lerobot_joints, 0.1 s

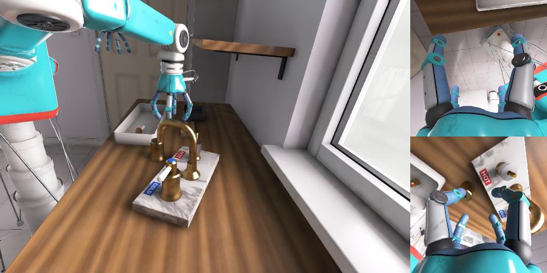R joints 83 105 -85 113 103 -79 157, 367 -486 162, 1 -1 -100, -67 -74 0, 64, tips 0 -38 123, 38 0 123, 0 39 123, -38 0 123. L joints 108 42 -70 95 -68 98 -11, 412 74 299, 0 0 -100, 0 -100 0, 126, tips 0 73 123, 73 0 123, 0 -73 123, -73 0 123. Torso joints 403. Base. Camera 46 -966 379, 63 64 -44, 74 -67 9
{"right_j1.pos": 82.8, "right_j2.pos": 104.9, "right_j3.pos": -84.6, "right_j4.pos": 113.2, "right_j5.pos": 103.1, "right_j6.pos": -79.1, "right_j7.pos": 156.5, "right_grip.pos": 50, "right_thumb_x.pos": 0.0, "right_thumb_y.pos": -38.3, "right_thumb_z.pos": 123.0, "right_index_x.pos": 38.1, "right_index_y.pos": 0.0, "right_index_z.pos": 123.5, "right_middle_x.pos": 0.0, "right_middle_y.pos": 38.6, "right_middle_z.pos": 123.3, "right_ring_x.pos": -38.4, "right_ring_y.pos": 0.0, "right_ring_z.pos": 123.2, "left_j1.pos": 108.3, "left_j2.pos": 42.2, "left_j3.pos": -69.9, "left_j4.pos": 95.2, "left_j5.pos": -67.6, "left_j6.pos": 97.8, "left_j7.pos": -11.4, "left_grip.pos": 100, "left_thumb_x.pos": 0.0, "left_thumb_y.pos": 72.7, "left_thumb_z.pos": 123.1, "left_index_x.pos": 72.8, "left_index_y.pos": 0.0, "left_index_z.pos": 123.1, "left_middle_x.pos": 0.0, "left_middle_y.pos": -72.8, "left_middle_z.pos": 123.1, "left_ring_x.pos": -72.8, "left_ring_y.pos": 0.0, "left_ring_z.pos": 123.1, "t1.pos": 402.7, "forward.pos": 0.0, "left.pos": 0.0, "turn_left.pos": 0.0}

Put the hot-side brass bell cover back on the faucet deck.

{"right_j1.pos": 81.7, "right_j2.pos": 106.0, "right_j3.pos": -84.4, "right_j4.pos": 119.3, "right_j5.pos": 102.3, "right_j6.pos": -77.0, "right_j7.pos": 152.9, "right_grip.pos": 51, "right_thumb_x.pos": 0.0, "right_thumb_y.pos": -38.8, "right_thumb_z.pos": 123.8, "right_index_x.pos": 38.5, "right_index_y.pos": 0.0, "right_index_z.pos": 123.5, "right_middle_x.pos": 0.0, "right_middle_y.pos": 39.2, "right_middle_z.pos": 123.4, "right_ring_x.pos": -39.2, "right_ring_y.pos": 0.0, "right_ring_z.pos": 123.2, "left_j1.pos": 108.3, "left_j2.pos": 42.2, "left_j3.pos": -69.9, "left_j4.pos": 95.2, "left_j5.pos": -67.6, "left_j6.pos": 97.8, "left_j7.pos": -11.4, "left_grip.pos": 100, "left_thumb_x.pos": 0.0, "left_thumb_y.pos": 72.7, "left_thumb_z.pos": 123.1, "left_index_x.pos": 72.8, "left_index_y.pos": 0.0, "left_index_z.pos": 123.1, "left_middle_x.pos": 0.0, "left_middle_y.pos": -72.8, "left_middle_z.pos": 123.1, "left_ring_x.pos": -72.8, "left_ring_y.pos": 0.0, "left_ring_z.pos": 123.1, "t1.pos": 402.7, "forward.pos": -0.1, "left.pos": 0.0, "turn_left.pos": 0.0}
